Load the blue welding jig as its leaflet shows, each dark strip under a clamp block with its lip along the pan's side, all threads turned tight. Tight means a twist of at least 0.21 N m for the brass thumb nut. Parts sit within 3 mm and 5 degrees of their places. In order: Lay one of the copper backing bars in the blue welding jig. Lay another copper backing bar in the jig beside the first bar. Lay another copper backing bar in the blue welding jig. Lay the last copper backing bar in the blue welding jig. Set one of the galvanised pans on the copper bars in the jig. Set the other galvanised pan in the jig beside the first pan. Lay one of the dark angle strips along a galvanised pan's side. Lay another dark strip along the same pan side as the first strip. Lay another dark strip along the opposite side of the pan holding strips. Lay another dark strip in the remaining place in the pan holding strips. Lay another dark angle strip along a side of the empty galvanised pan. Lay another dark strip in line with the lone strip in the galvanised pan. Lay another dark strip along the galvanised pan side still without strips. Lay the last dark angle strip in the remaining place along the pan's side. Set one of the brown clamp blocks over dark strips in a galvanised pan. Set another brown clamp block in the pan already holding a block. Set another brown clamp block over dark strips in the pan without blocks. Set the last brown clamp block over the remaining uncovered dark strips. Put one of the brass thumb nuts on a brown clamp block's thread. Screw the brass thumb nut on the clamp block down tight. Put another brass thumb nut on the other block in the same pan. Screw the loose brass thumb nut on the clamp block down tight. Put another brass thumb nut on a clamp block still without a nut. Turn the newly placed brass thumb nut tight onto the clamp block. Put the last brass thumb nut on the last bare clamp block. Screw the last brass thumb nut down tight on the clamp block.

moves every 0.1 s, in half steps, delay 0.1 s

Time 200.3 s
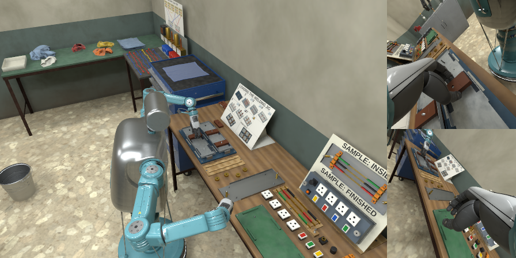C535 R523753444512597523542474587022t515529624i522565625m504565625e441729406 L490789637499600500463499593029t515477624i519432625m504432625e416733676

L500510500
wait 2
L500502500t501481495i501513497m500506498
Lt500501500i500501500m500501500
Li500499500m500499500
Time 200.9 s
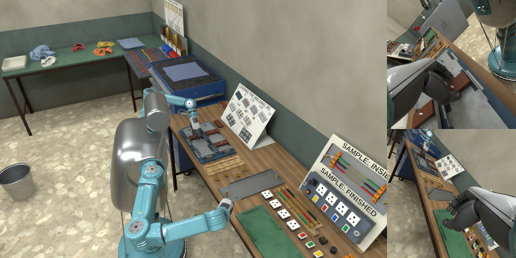C535 R523753444512597523542474587022t515529624i522565625m504565625e441729406 L490790636499600500463499593031t515478624i520432625m504431625e416733676

Lt500501500i499498500m500498500
Lt500501500i499498500m500498500
Lt500502500i500498500m500497500
Lt500507500i500491500m500493500
Lt500506500i501489500
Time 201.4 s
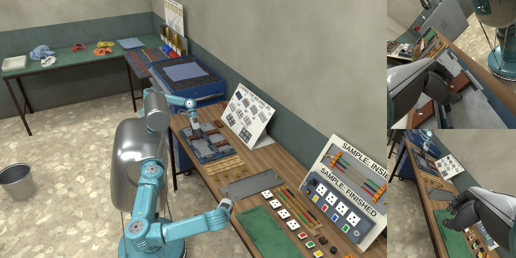C535 R523753444512597523542474587022t515529624i522565625m504565625e441729406 L490790637499600500463499593037t515481624i519429625m504428625e416733676

Lt500503500i502490500m500495500
Li502493500
L500488502500498500500i502496500
L503466506500496500500i500501500
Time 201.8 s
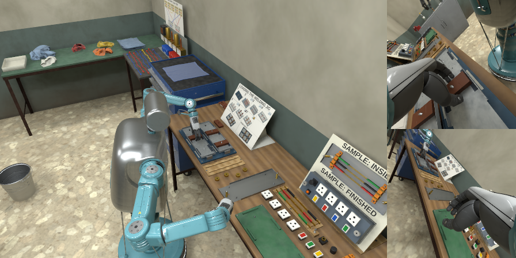C535 R523753444512597523542474587022t515529624i522565625m504565625e441729406 L490790637499600500463499593050t515485624i521417625m504422625e416733676

L523454527500476500500i500505500
L554458558500444500500
L577470584500420500500
L585480595500410500500
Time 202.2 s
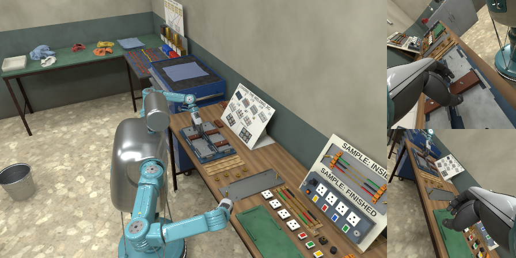C535 R523753444512597523542474587022t515529624i522565625m504565625e441729406 L498782645499600500439499579048t515485624i522421625m504422625e416732676

L588488599502406498500
L590494598502406498500
L590504600502406498500
L590514600502406498500
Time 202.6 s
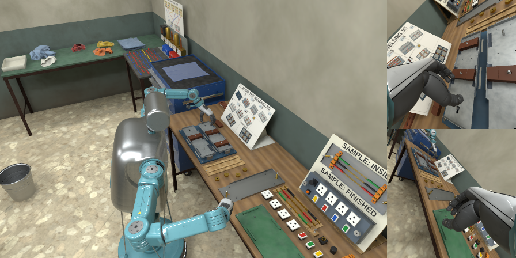C535 R523753444512597523542474587022t515529624i522565625m504565625e441729406 L516780665499600499403499524048t515485624i522421625m504422625e423731677

L582526589502412498500e571488500
L570538575502426500500
L550542552504450497500
L522548525504474499500
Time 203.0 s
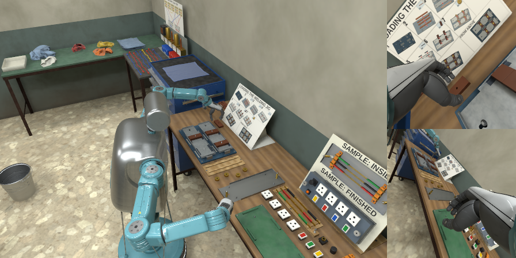C535 R523753444512597523542474587022t515529624i522565625m504565625e441729406 L532785683499600499406499467048t515485624i522421625m504422625e437730676

L508536509
L500518502
L500506500
hold
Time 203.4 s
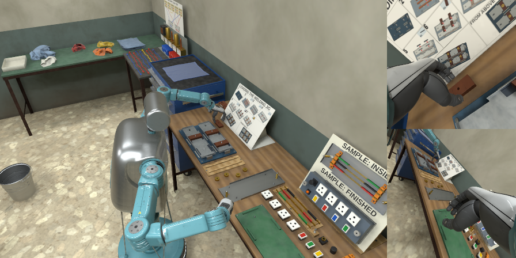C535 R523753444512597523542474587022t515529624i522565625m504565625e441729406 L533791685500600500408500461048t515485624i522421625m504422625e439731676

hold
L500512500
L500524500
L500530500
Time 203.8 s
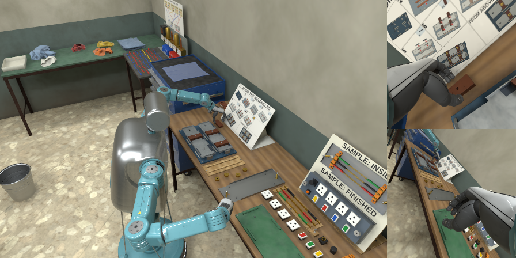C535 R523753444512597523542474587022t515529624i522565625m504565625e441729406 L533794685500600500408500461048t515485624i522421625m504422625e439731675

L500526500
L500516500
hold
hold
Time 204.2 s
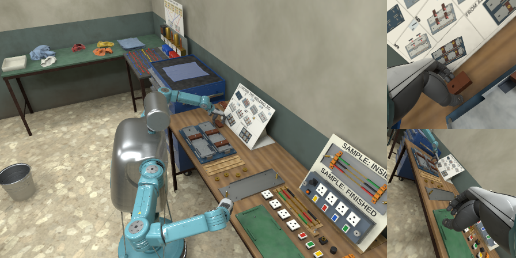C535 R523753444512597523542474587022t515529624i522565625m504565625e441729406 L533798685500600500408500461048t515485624i522421625m504422625e440732675

hold
Lt500495500i500505500m500505500
hold
Li500505500
Lt500496500i500504500m500504500
Li500504500m500504500
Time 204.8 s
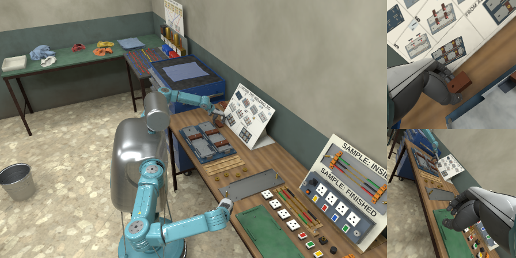C535 R523753444512597523542474587022t515529624i522565625m504565625e441729406 L533797685500600500408500461039t515480624i522427625m504427625e440732675

Lt500497500i500504500m500504500
Lt500497500i500504500m500504500
Lt501500500i499500500m500499500
Lt501486497i499508498m500504499
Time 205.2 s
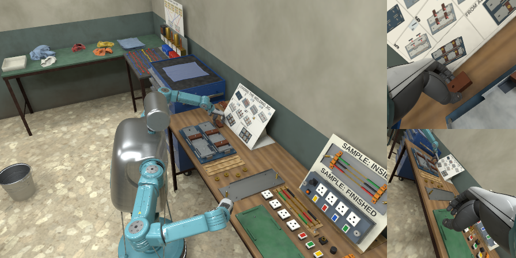C535 R523753444512597523542474587022t515529624i522565625m504565625e441729406 L533797685500600500408500461034t515479624i521430625m504430625e440732675

Lt503471492i499517495m500508497
Lt504463486i499524492m500513496
Lt503465486m500512495
Lt503464486i499526491m501514495
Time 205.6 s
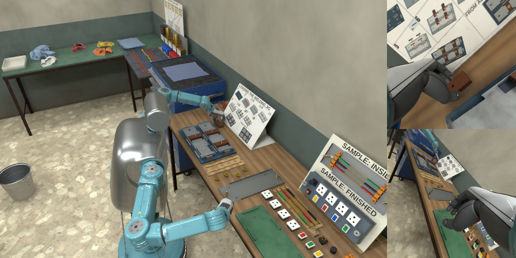C535 R523753444512597523542474587022t515529624i522565625m504565625e441729406 L533798685500600500408500461029t516475624i520431625m504431625e440732675

Li500526491
L500498500m501514495
L500496500
L500484500
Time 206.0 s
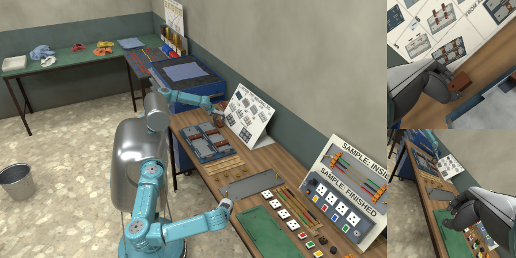C535 R523753444512597523542474587022t515529624i522565625m504565625e441729406 L533797685500600500408500461029t515476624i522431625m504431625e440732675

L500464500
L496442487500508500500
L486424466500520500500
L475428437500534500500
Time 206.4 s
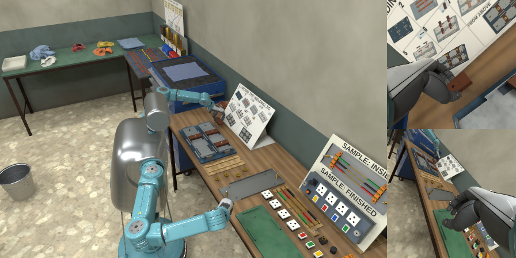C535 R523753444512597523542474587022t515529624i522565625m504565625e441729406 L532786682500600501406500467029t515476624i522432625m505431625e437730676

L466448408500550500500
L461468391498562500500
L458478383498566500500
L455482382500568500500
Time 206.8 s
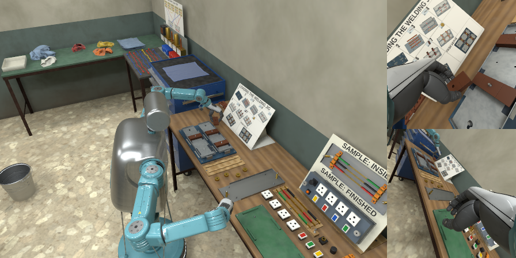C535 R523753444512597523542474587022t515529624i522565625m504565625e441729406 L525778661501600501400501507029t515476624i522432625m505431625e429730677

L455486382500568502500
L457492380498566502500
L457498380498566502500
L455504380498568502500e524492500
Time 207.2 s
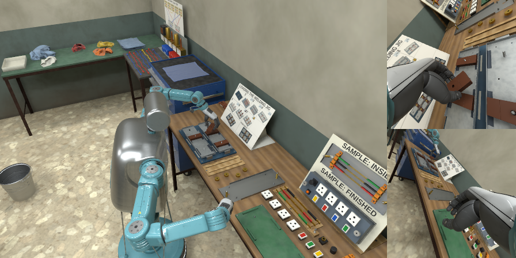C535 R523753444512597523542474587022t515529624i522565625m504565625e441729406 L515776636500600501415500552029t515476624i522432625m505431625e429730677

L455510380498568500500e534488498
L458514383498566500500
L459516389498562502500
L466520410498550502500
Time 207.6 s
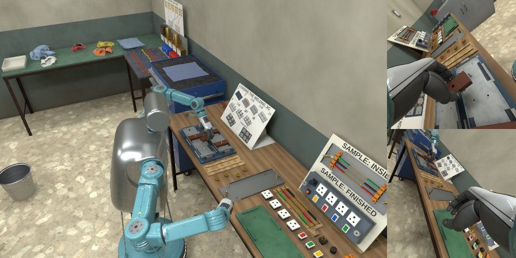C535 R523753444512597523542474587022t515529624i522565625m504565625e441729406 L507778612500600501448499585029t515476624i522432625m505431625e438728676

L479526447498530500500
L492526477498514500500
L497514492
L500504498
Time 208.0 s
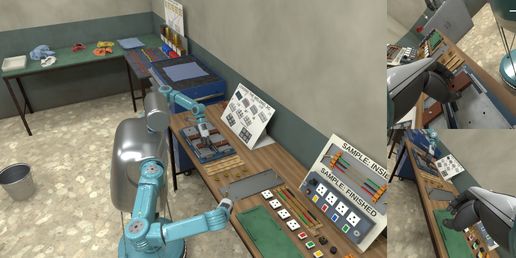C535 R523753445512597523542474587022t515529624i522565625m504565625e441729406 L504783604500600500461500592029t515476624i522432625m505431625e443729675

hold
hold
L502504502500498500500
L502510502500496502500
L502512502
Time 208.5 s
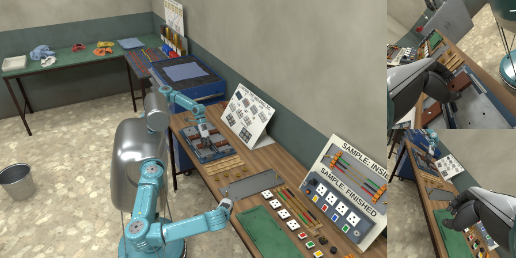C535 R523753444512597523542474587022t515529624i522565625m504565625e441729406 L504783605500600500460500592029t515476624i522432625m505431625e444729675

L502510502
L500506500
hold
Lt505463485i498524491
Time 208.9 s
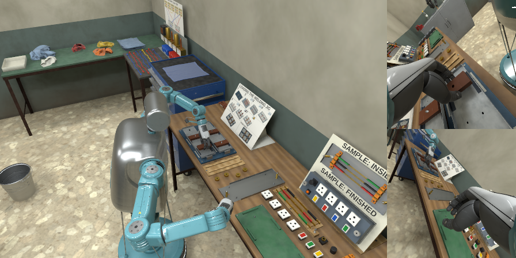C535 R523753444512597523542474587022t515529624i522565625m504565625e441729406 L504785605499600500459500591029t515476624i522432625m505431625e444729674

L500500500
hold
L500506500
L500518500
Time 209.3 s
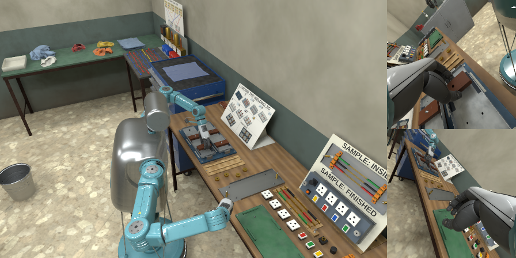C535 R523753444512597523542474587022t515529624i522565625m504565625e441729406 L504785605499600500459500591029t516476624i520431625m504431625e444730674

L500524500
L500522500
L500514500
Lt503463485
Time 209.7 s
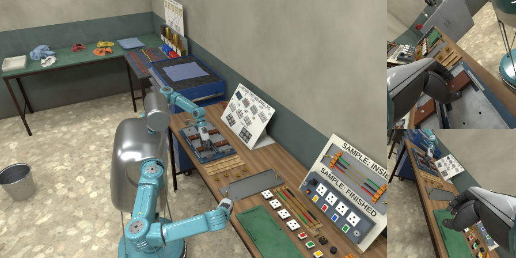C535 R523753444512597523542474587022t515529624i522565625m504565625e441729406 L504790605499600500459500591029t516476624i520431625m504431625e444731674

hold
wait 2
L500498500
L500496500500506498500
L500498500500512498500
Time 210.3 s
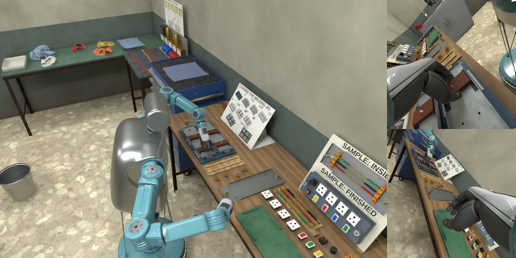C535 R523753444512597523542474587022t515529624i522565625m504565625e441729406 L504790605500600500461500592029t516476624i520431625m504431625e444731674

L500502500500510500500t502463485m500513496
hold
L500502500
hold
hold
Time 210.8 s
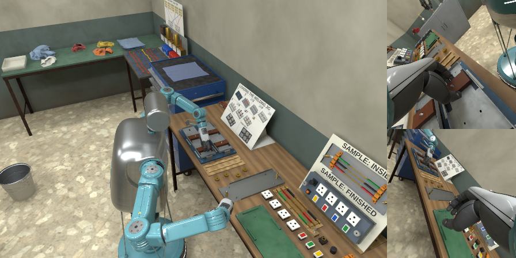C535 R523753444512597523542474587022t515529624i522565625m504565625e441729406 L504790605500600500465500594029t515476624i520431625m503431625e445731674

Lt501480495i501513497m501507498
Lt501500500i500501500m500501500
Lt500501500i500499500m500499500
L500502500t500501500i499498500m500498500
Lt500501500i499498500m500498500
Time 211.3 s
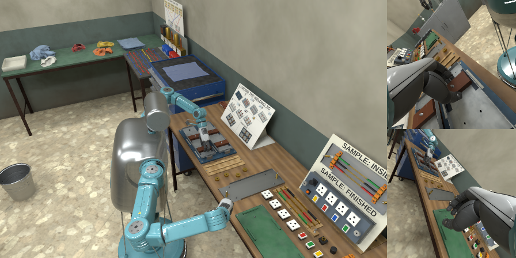C535 R523753444512597523542474587022t515529624i522565625m504565625e441729406 L504790605500600500465500594034t515479625i520429625m503430626e445731674

Lt500502500i500498500m500497500
Lt500508500i500492500m500492500
Li501493500
Lt500504500i501496500
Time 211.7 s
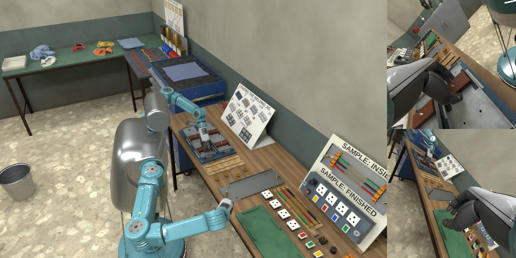C535 R523753444512597523542474587022t515529624i522565625m504565625e441729406 L504790605500600500465500594047t515485625i520423625m503423626e445731674

Lm501498500
L500490500i501500500
L500474500t500499500
L500454500m500501500
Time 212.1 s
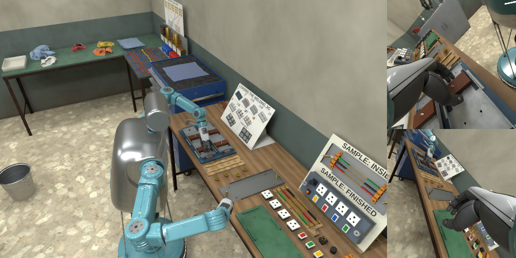C535 R523753444512597523542474587022t515529624i522565625m504565625e441729406 L504788605500600500465500594049t515485625i521422625m504421626e445731674

L500434500e494474501
L500434500
L500448500
L500470500
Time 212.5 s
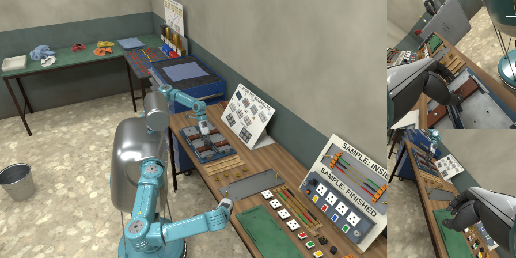C535 R523753444512597523542474587022t515529624i522565625m504565625e441728406 L504775605500600500465500594048t515485625i521422625m504422626e444726674

hold
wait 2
Lt500501500i500499500
L500500500t500507501i501492502m500495501
Lt500516501i501485501m501486501
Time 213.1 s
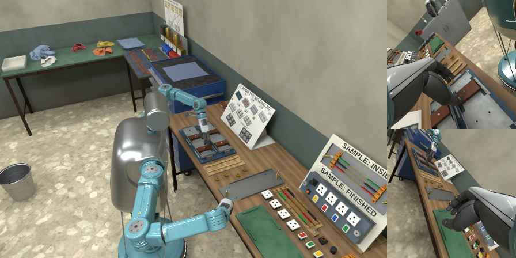C535 R523753444512597523542474587022t515529624i522565625m504565625e441728406 L504774605500600500465500594051t515486625i521419626m504421626e444726674

Lt500523499i502478499m502478500
Lt500520497i502481497m502478499
hold
hold
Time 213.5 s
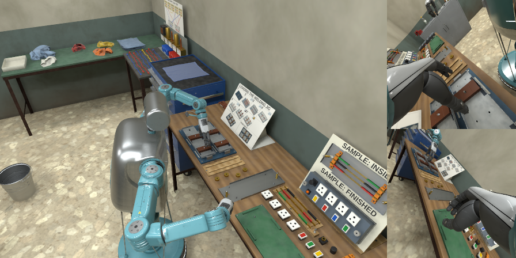C535 R523753444512597523542474587022t515529624i522565625m504565625e441728406 L504774605500600500465500594096t515510623i523396625m506396626e444726674

hold
hold
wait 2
L508490486500490500500t500489502i500508502m500504500
L517484471500476500500t500484502i500514502m500509500
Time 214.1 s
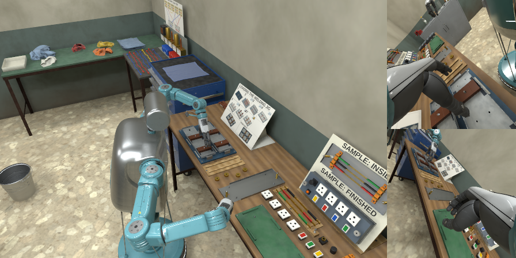C535 R523753445512597523542474587022t515529624i522565625m504565625e441729406 L505773604500600500462500593096t515510623i524396625m506395626e445725674

L530488448500456500500t500484501i500514501m500511500
L539498430500440500500t500488500i500510500m500511500
L543506420500432500500t500489500i500509499m500511500
L545508417500430500500t500487500i500510500m500512500
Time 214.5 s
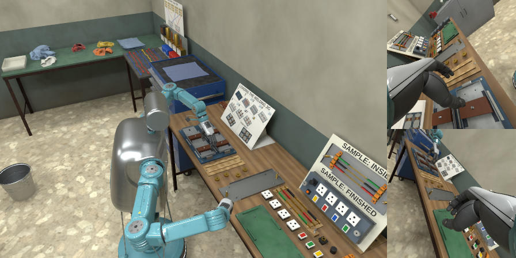C535 R523753444512597523542474587022t515529624i522565625m504565625e441728406 L512772591499600501430498571065t515491624i524413626m506409626e457721669

L547510417500430498500t500493500i500511500m500512500e612502430
L551516408500424498500i500505500m500512500e626514407
L558524399500414498500t500498500i500505500m500505500
L561530394499410496500t500497500m500504500
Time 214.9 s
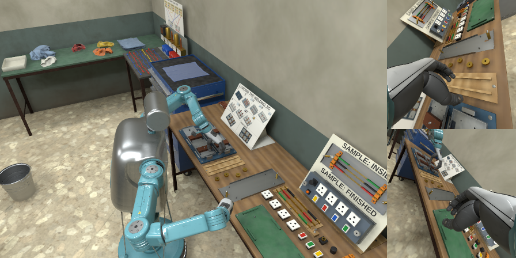C535 R523753445512597523542474587022t515529624i522565625m504565625e441729406 L523776572498600500403498524046t515484624i524422626m506423626e483721649

L559538395501412496500t500495499i500504499m500503499
L548550413502426498500t500501500i500501500m500502500
L534558437500446498500t500501500e541534383
L521554466500468498500t500501500
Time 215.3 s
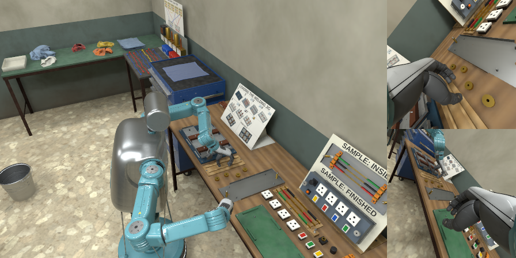C535 R523753444512597523542474587022t515529624i522565625m504565625e441729406 L533785554499600500404499471042t515482624i524425626m506425625e499727619

L508544486
L502528498
hold
L500502500
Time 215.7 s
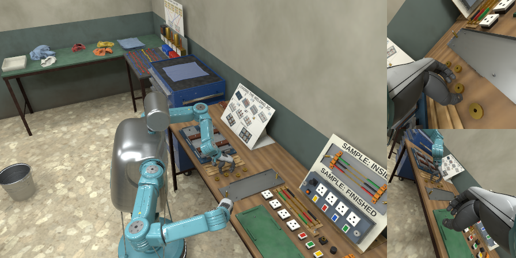C535 R523753445512597523542474587022t515529624i522565625m504565625e441729406 L535791552500600500406500466042t515482624i524425626m506425626e500730615

hold
hold
L500512500500496500500
L500524500500494500500
L500530500
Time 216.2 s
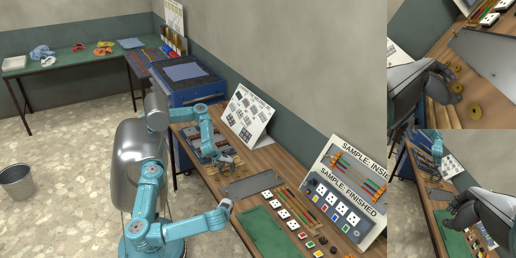C535 R523753444512597523542474587022t515529624i522565625m504565625e441729406 L535794552500600500407500464042t515482624i524425626m506425626e500732615

L500524500
L500516500
hold
hold
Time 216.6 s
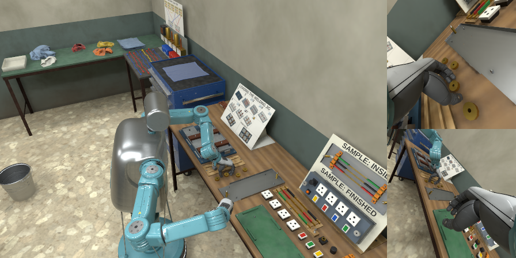C535 R523753444512597523542474587022t515529624i522565625m504565625e441729406 L535797552500600500407500464041t515482624i524425626m506425626e500734614

hold
Lt500495501i500506500m500505500
hold
Lt500495500i500506500m500506500
L500500500t500494500i500506500m500506500
Lt500494500i500506500m500505500
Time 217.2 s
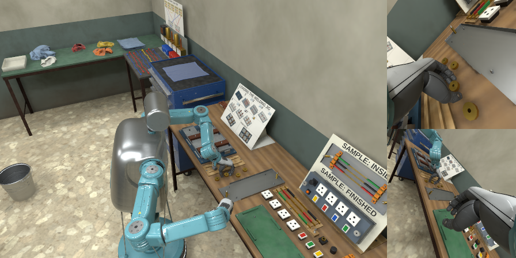C535 R523753444512597523542474587022t515529624i522565625m504565625e441729406 L535797552500600500407500464031t515477625i524431626m506431626e500734614

Lt500495500i500506500m500506500
Lt500494500i500507500m500506500
Lt500498499i500502499m500501499
Lt501488497i499505498m500504498
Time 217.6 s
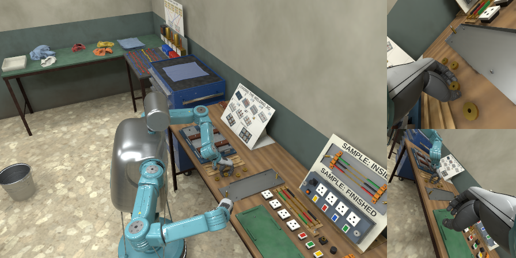C535 R523753444512597523542474587022t515529624i522565625m504565625e441729406 L535797552500600500407500464021t515473625i524437626m506437626e500734614

Lt502477492i498509496m500509495
Lt503471489i498513495m499513494
hold
L500488500i498514495m499513494
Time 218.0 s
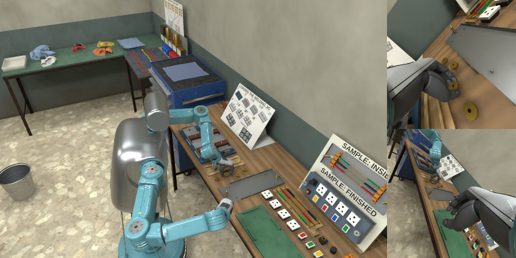C535 R523753444512597523542474587022t515529624i522565625m504565625e441729406 L535797552500600500407500464018t516470624i524438625m506436625e500734614

L500466500t502474490
L498442513500494500500e497462509
L496426533500484500500e494452523
L490428563500470500500e490460536
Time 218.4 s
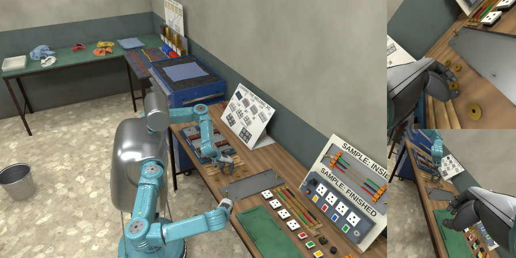C535 R523753444512597523542474587022t515529624i522565625m504565625e441729406 L534789554500600500408500461018t516470624i524438625m506436625e500728617

L486450596500454500500e482452552
L483468614502444502500e475428553
L480476623502440502500e467422554
L480480623500440502500e461434557
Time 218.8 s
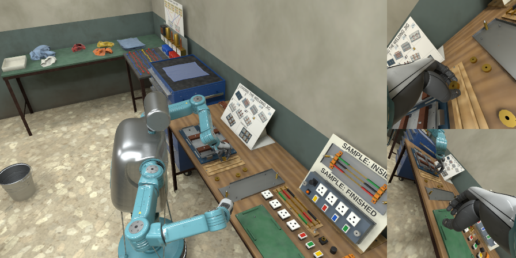C535 R523753445512597523542474587022t515529624i522565625m504565625e441729406 L531779574500600500426500433018t515470624i524438625m506436625e494715628

L481484625500440500500e459452558
L481488625502438500500e459460556
L479492625502438502500e457478560
L481496625500438502500e454494563
